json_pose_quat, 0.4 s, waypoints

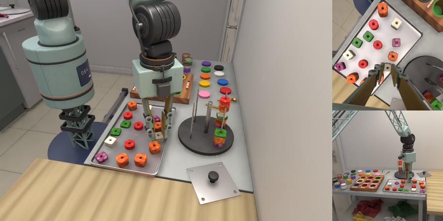R 655 -475 900, 0 0 -100, 87 49 0, 28. Camera 768 -981 1365, -14 79 -59, 98 18 1
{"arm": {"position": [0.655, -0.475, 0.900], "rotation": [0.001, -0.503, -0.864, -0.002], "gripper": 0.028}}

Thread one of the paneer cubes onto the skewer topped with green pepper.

{"arm": {"position": [0.659, -0.475, 0.957], "rotation": [-0.001, -0.469, -0.883, -0.001], "gripper": 0.025}}
